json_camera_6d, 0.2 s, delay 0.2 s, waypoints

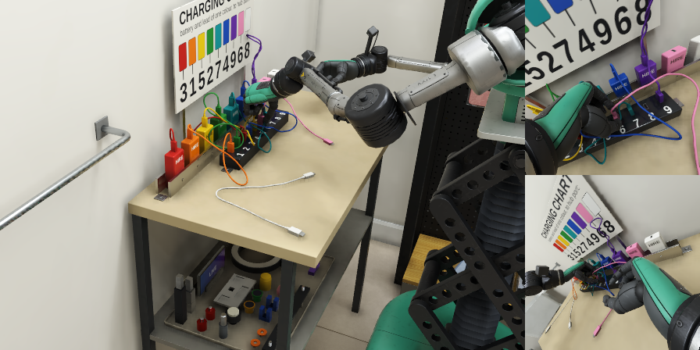R 168 -255 1729, -40 61 -68, -92 -23 33, 14, tips 15 26 124, 15 67 125, 7 43 74, -10 40 66, -21 39 59. L -7 -155 1643, -5 68 73, 90 34 -26, 7, tips 15 -28 124, 16 -57 126, 7 -44 75, -10 -40 67, -21 -39 60. Base. Camera 744, 4 -87 -50
{"right": {"position": [0.168, -0.255, 1.729], "rotation": [-0.050, -0.756, -0.652, -0.916, -0.225, 0.332], "gripper": 0.014, "thumb": [0.015, 0.026, 0.124], "index": [0.015, 0.067, 0.125], "middle": [0.007, 0.043, 0.074], "ring": [-0.010, 0.040, 0.066], "little": [-0.021, 0.039, 0.059]}, "left": {"position": [-0.007, -0.155, 1.643], "rotation": [0.424, -0.645, 0.636, 0.904, 0.343, -0.255], "gripper": 0.007, "thumb": [0.015, -0.028, 0.124], "index": [0.016, -0.057, 0.126], "middle": [0.007, -0.044, 0.075], "ring": [-0.010, -0.040, 0.067], "little": [-0.021, -0.039, 0.060]}, "base": [0.000, 0.000, 0.000]}

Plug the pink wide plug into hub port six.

{"right": {"position": [0.169, -0.255, 1.728], "rotation": [-0.051, -0.755, -0.654, -0.916, -0.226, 0.332], "gripper": 0.014, "thumb": [0.015, 0.026, 0.124], "index": [0.015, 0.067, 0.125], "middle": [0.007, 0.043, 0.074], "ring": [-0.010, 0.040, 0.066], "little": [-0.021, 0.039, 0.059]}, "left": {"position": [-0.007, -0.155, 1.644], "rotation": [0.424, -0.645, 0.636, 0.904, 0.342, -0.256], "gripper": 0.000, "thumb": [0.018, -0.055, 0.116], "index": [0.020, -0.036, 0.115], "middle": [0.007, -0.044, 0.070], "ring": [-0.010, -0.040, 0.062], "little": [-0.021, -0.039, 0.056]}, "base": [0.000, 0.000, 0.000]}
